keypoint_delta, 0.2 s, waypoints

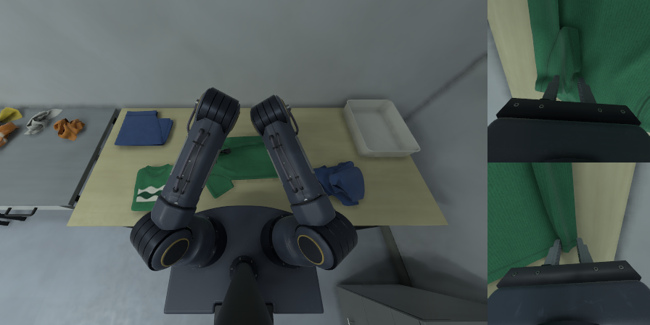R 194 780 571, -1 82 58, 0 -58 82, 30. L -163 777 473, 0 85 53, 0 53 -85, 36. Base. Head 0 62. Camera 813, 0 88 47, 100 0 0

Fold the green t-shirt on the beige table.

R500498496500503495500496504 L500498497500500500500499500 B500500500 E500500
